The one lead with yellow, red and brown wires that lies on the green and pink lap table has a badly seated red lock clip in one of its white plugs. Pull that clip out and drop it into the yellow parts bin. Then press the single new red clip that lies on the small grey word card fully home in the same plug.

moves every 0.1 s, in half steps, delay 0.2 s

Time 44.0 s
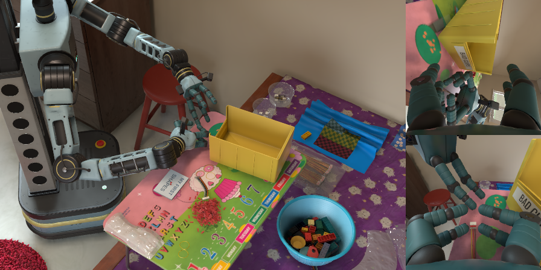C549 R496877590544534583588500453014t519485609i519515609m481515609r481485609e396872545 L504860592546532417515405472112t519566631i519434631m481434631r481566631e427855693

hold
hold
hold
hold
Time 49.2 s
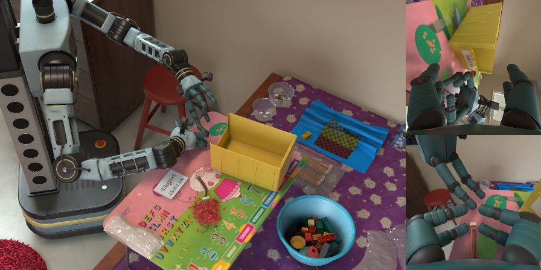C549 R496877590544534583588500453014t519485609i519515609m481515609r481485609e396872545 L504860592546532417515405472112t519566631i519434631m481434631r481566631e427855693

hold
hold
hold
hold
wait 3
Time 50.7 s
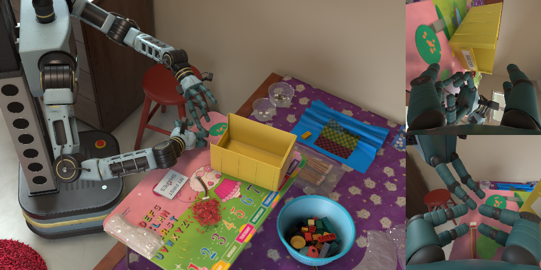C549 R496877590544534583588500453014t519485609i519515609m481515609r481485609e396872545 L504860592546532417515405472112t519566631i519434631m481434631r481566631e427855693

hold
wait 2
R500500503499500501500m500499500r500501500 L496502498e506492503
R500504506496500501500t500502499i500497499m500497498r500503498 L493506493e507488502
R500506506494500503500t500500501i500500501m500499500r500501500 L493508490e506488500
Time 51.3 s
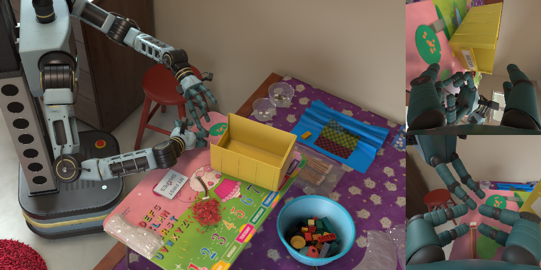C549 R496877590544534583588500453014t519485609i519515609m481515609r481485609e396872545 L504860592546532417515405472112t519566631i519434631m481434631r481566631e427855693

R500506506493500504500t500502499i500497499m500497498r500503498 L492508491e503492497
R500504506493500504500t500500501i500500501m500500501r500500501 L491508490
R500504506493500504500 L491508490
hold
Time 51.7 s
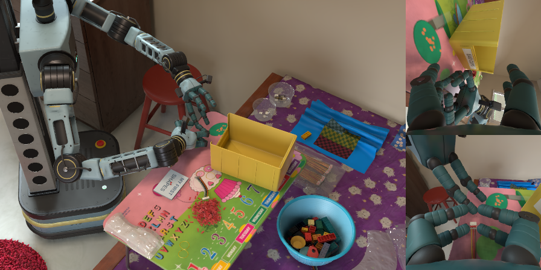C549 R496878591543538582588500453011t519486609i519513609m481513608r481487608e397872544 L503862590546532417515405472112t519566631i519434631m481434631r481566631e428854693

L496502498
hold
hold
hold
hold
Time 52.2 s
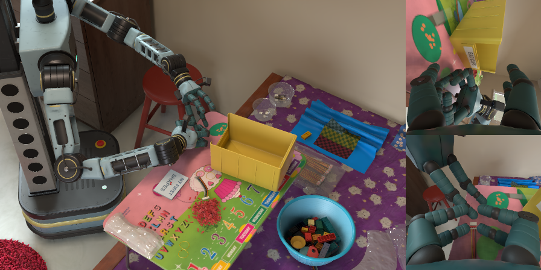C549 R497879591543541581588500453012t519486609i519514609m481514609r481486609e398870543 L502863589546532417515405472112t519566631i519434631m481434631r481566631e427854693

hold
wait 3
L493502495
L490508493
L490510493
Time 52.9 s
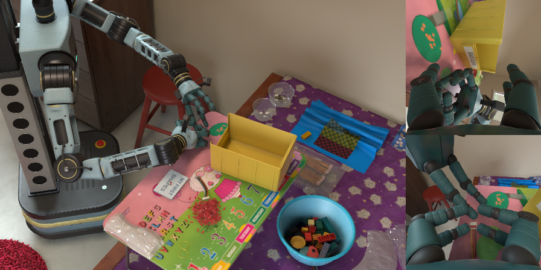C549 R497879591543541581588500453012t519486609i519514609m481514609r481486609e398870543 L502863589546532417515405472112t519566631i519434631m481434631r481566631e427854692

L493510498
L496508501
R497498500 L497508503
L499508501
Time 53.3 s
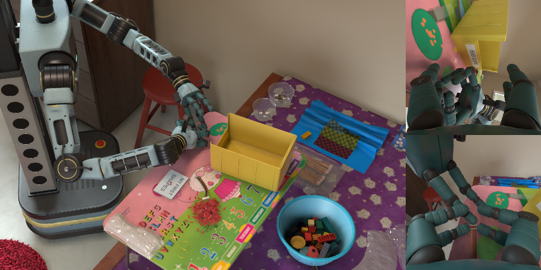C549 R497879591543541581588500453012t519486609i519514609m481514609r481486609e398870543 L501865588546532417515405472112t519566631i519434631m481434631r481566631e427855692

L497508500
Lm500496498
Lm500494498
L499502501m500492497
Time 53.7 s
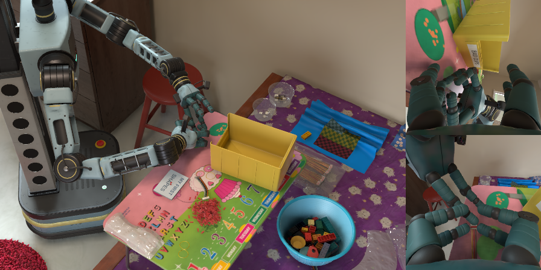C549 R496879591543541581588500453012t519486609i519514609m481514609r481486609e398870543 L501866588546532417516405472112t519566631i519434631m481439633r481566631e426855692

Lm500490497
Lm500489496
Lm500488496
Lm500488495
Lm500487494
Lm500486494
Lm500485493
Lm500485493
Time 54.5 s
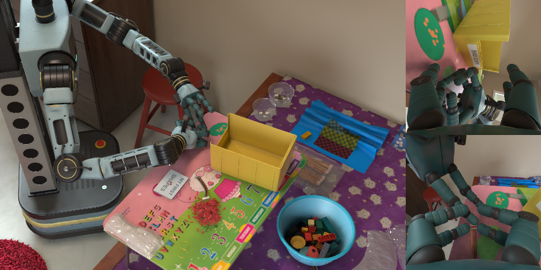C549 R496879591543541581588500453012t519486609i519514609m481514609r481486609e398870543 L501866588546532417516405472112t519566631i519434631m481438633r481566631e426855692

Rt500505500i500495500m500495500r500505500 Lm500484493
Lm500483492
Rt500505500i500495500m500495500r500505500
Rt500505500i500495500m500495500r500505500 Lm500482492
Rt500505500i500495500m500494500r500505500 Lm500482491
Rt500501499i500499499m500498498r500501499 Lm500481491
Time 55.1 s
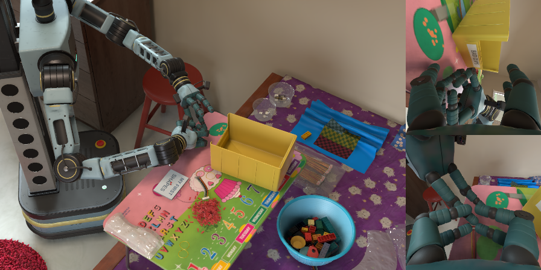C549 R496879591543541581588500453001t519492609i519508609m481510610r481491610e398870543 L501866588546532417515405472112t519566631i519434631m481438632r481566631e426855692

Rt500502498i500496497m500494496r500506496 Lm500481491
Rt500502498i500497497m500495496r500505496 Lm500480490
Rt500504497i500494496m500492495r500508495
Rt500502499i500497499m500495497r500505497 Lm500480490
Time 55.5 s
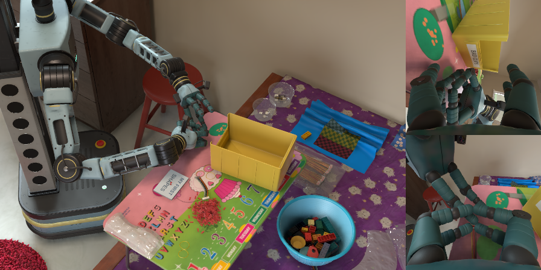C549 R496879591543541581588500453000t519494609i519506609m481509610r481491610e398870543 L501865588546532417515405472112t519566631i519434631m481437632r481566631e426855692

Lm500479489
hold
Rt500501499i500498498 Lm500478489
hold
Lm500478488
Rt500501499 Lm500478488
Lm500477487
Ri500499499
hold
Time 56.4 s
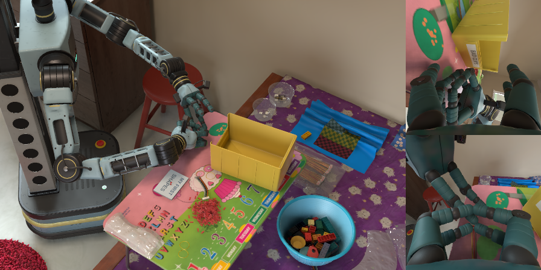C549 R496879591543541581588500453000t519494609i519507609m481509610r481492610e398870543 L501865588546532417515405472112t519566631i519434631m481435632r481566631e427855692

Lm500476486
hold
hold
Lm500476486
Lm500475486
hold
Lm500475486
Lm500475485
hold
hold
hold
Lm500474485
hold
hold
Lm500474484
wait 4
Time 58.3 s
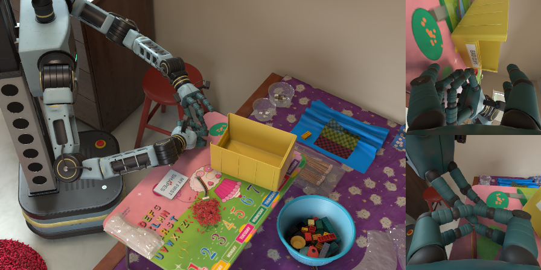C549 R496879591543541581588500453000t519494609i519507609m481509610r481492610e398870543 L501865588546531417515405472112t519566631i519434631m481435631r481566631e427855692

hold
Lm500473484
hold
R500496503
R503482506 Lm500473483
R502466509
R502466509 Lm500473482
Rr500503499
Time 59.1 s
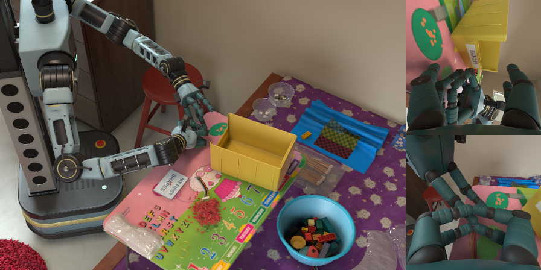C549 R497877591543541581588500453000t519494609i519507609m481507609r481493609e398870543 L501865588546532417515405472112t519566631i519434631m481435632r481566631e427855692

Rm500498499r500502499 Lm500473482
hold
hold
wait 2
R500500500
